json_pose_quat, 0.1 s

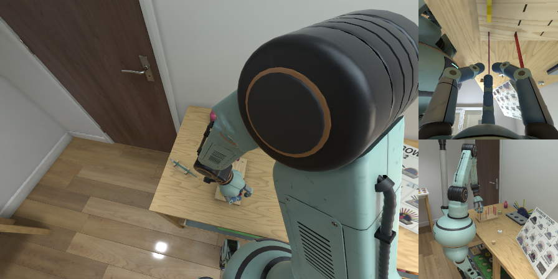R 228 141 118, -2 -49 -87, 84 -48 25, 16, tips 0 -16 146, 14 8 147, -14 8 147. Base. Head 12 57. Camera 37 225 756, 53 11 -84, 21 -98 0
{"arm": {"position": [0.228, 0.141, 0.118], "rotation": [0.218, 0.849, 0.463, -0.132], "gripper": 0.016, "thumb": [0.000, -0.016, 0.146], "index": [0.014, 0.008, 0.147], "middle": [-0.014, 0.008, 0.147]}, "base": [0.000, 0.000, 0.000], "head": [0.211, 0.995]}

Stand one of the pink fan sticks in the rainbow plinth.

{"arm": {"position": [0.228, 0.141, 0.117], "gripper": 0.017, "thumb": [0.000, -0.017, 0.147], "index": [0.015, 0.009, 0.147], "middle": [-0.013, 0.007, 0.146]}, "head": [0.209, 0.993]}
